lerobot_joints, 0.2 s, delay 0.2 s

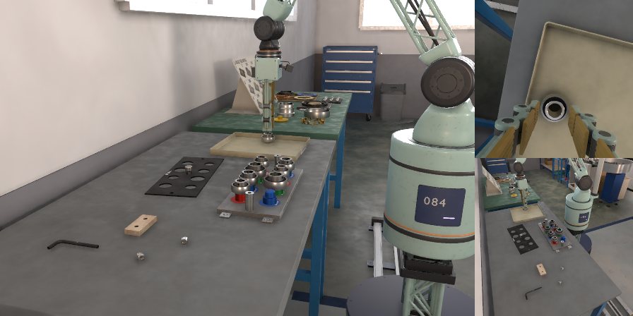R joints 104 28 125 0 27 -20, -117 -577 877, 0 0 -100, 100 9 0, 49. Torso joints 37. Base. Camera 1432 -188 1218, -91 -30 -29, -31 95 -1
{"j1.pos": 104.4, "j2.pos": 28.2, "j3.pos": 125.4, "j4.pos": 0.3, "j5.pos": 26.6, "j6.pos": -19.7, "grip.pos": 28, "t1.pos": 37.2, "forward.pos": 0.0, "left.pos": 0.0, "turn_left.pos": 0.0}

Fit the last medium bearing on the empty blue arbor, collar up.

{"j1.pos": 104.1, "j2.pos": 29.3, "j3.pos": 125.9, "j4.pos": 0.0, "j5.pos": 24.9, "j6.pos": -19.3, "grip.pos": 28, "t1.pos": 37.2, "forward.pos": 0.0, "left.pos": 0.0, "turn_left.pos": 0.0}
